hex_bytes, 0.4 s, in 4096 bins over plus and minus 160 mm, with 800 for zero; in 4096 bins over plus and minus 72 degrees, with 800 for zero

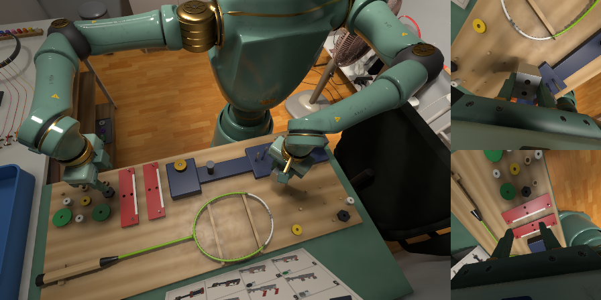R -299 541 220, 0 100 1, -10 -1 100, 53. L 188 602 267, 0 100 0, -76 0 65, 40. Base. Camera 733, 3 87 49, 100 -3 0

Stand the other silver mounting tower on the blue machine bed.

8008008008008008008486D9BA065A8027F2AF4FD7800800800
